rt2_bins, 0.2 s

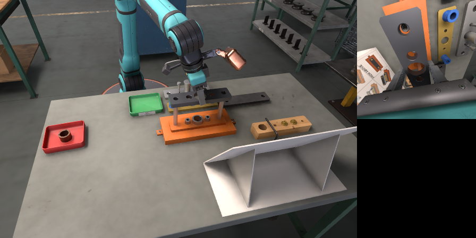R 617 413 163, -8 25 -97, -96 -29 0, 58. Camera 1274 381 668, -72 -5 -69, -8 100 1

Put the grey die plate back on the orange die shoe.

0 128 128 120 128 128 128 144
